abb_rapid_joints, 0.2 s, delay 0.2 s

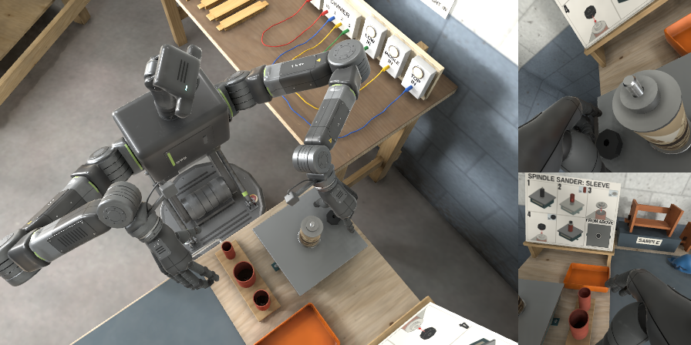R joints 136 52 -80 115 -87 83 -88, 454 -128 252, 12 48 -87, 97 -24 0, 96, tips 15 -12 123, 21 106 124, 4 106 125, -13 107 122, -28 104 102. L joints 137 47 -111 113 79 -80 80, 521 212 91, 0 0 -100, -96 -27 0, 72, tips 15 12 123, 15 -106 124, 7 -44 74, -10 -41 64, -21 -39 59. Torso joints 180. Base. Camera 717 -112 1099, -38 21 -90, 57 82 -5
T_ROB_R: MoveAbsJ [136.0,51.7,-80.3,114.9,-86.7,82.7,-87.8], vmax, fine, tool0;
T_ROB_R: g_MoveTo 96.0;
T_ROB_R: Set_thumb [15.0,-12.0,123.1];
T_ROB_R: Set_index [21.1,105.6,124.2];
T_ROB_R: Set_middle [4.0,106.2,125.3];
T_ROB_R: Set_ring [-12.5,106.7,121.6];
T_ROB_R: Set_little [-28.1,104.4,102.2];
T_ROB_L: MoveAbsJ [136.9,47.2,-111.3,112.8,79.0,-79.8,80.0], vmax, fine, tool0;
T_ROB_L: g_MoveTo 71.9;
T_ROB_L: Set_thumb [15.1,12.2,122.9];
T_ROB_L: Set_index [15.4,-105.6,123.7];
T_ROB_L: Set_middle [6.6,-43.6,73.6];
T_ROB_L: Set_ring [-9.8,-41.1,64.0];
T_ROB_L: Set_little [-21.5,-39.3,59.0];
Set_torso [180.5];
Set_base [0.0,0.0,0.0];

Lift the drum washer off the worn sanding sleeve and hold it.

T_ROB_L: MoveAbsJ [138.7,47.8,-108.6,110.6,82.4,-81.1,77.4], vmax, fine, tool0;
T_ROB_L: g_MoveTo 43.8;
T_ROB_L: Set_thumb [15.2,-7.2,117.7];
T_ROB_L: Set_index [15.4,-85.5,118.5];
T_ROB_L: Set_middle [6.6,-43.6,73.7];
T_ROB_L: Set_ring [-9.8,-40.1,66.4];
T_ROB_L: Set_little [-21.4,-39.4,59.1];
Set_base [0.2,-0.1,0.0];
